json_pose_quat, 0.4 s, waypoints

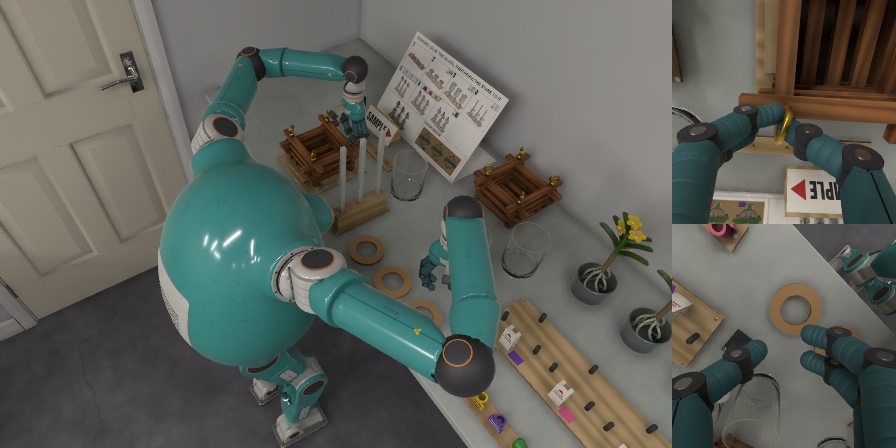R 305 -312 206, -1 -1 -100, -70 71 0, 25, tips 0 -22 146, 12 21 147, -12 20 146. L 444 263 136, -1 0 -100, -2 100 0, 5, tips 0 3 142, 12 -7 142, -12 -31 146. Base. Camera -233 -705 1178, 34 53 -78, 85 -53 1
{"right": {"position": [0.305, -0.312, 0.206], "rotation": [0.005, 0.379, -0.925, 0.003], "gripper": 0.025, "thumb": [0.000, -0.022, 0.146], "index": [0.012, 0.021, 0.147], "middle": [-0.012, 0.020, 0.146]}, "left": {"position": [0.444, 0.263, 0.136], "rotation": [0.005, 0.009, -1.000, -0.001], "gripper": 0.005, "thumb": [0.000, 0.003, 0.142], "index": [0.012, -0.007, 0.142], "middle": [-0.012, -0.031, 0.146]}, "base": [0.000, 0.000, 0.000]}

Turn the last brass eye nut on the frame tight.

{"right": {"position": [0.305, -0.313, 0.206], "thumb": [0.000, -0.021, 0.146], "middle": [-0.012, 0.021, 0.146]}, "left": {"position": [0.444, 0.262, 0.137], "rotation": [0.004, 0.008, -1.000, -0.001], "gripper": 0.000, "thumb": [0.000, -0.017, 0.132], "index": [0.012, 0.008, 0.135], "middle": [-0.012, -0.030, 0.146]}}
